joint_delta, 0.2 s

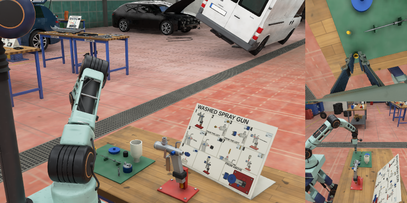R joints -30 50 28 84 -27 53 -114, 410 427 38, 0 0 -100, 1 -100 0, 16. Torso joints 386. Base. Camera -471 -679 743, 75 58 -31, 61 -79 0

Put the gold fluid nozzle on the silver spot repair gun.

R500498501500501502500484
